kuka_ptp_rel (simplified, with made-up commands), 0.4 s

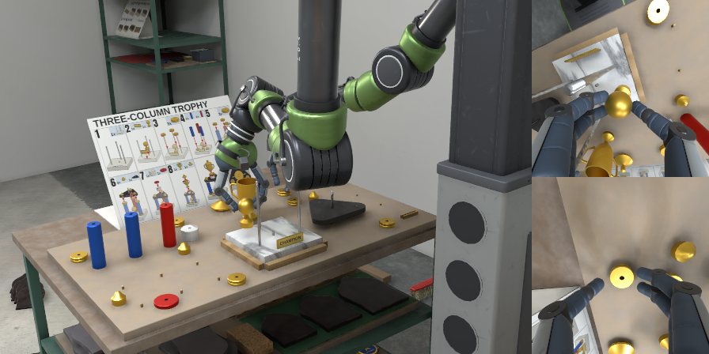R joints -8 31 44 -9 -35 -166, 694 -147 50, 0 0 -100, -100 1 0, 45, tips 0 -31 145, 12 30 146, -12 30 146. L joints -20 0 102 -34 -97 -100, 460 131 130, -5 -10 -99, 42 90 -11, 29, tips 0 22 144, 12 -24 146, -12 -23 146. Torso joints 781. Base. Camera -659 840 638, 78 -54 -32, -58 -82 -4

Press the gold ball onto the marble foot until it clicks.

R: PTP_REL {A1 -0.01, A2 0.10, A3 -0.19, A4 -0.03, A5 0.07, A6 0.04}
L: PTP_REL {A1 -4.61, A2 -0.08, A3 -2.25, A4 0.19, A5 -0.33, A6 4.80}
L: GRIP(14.2)
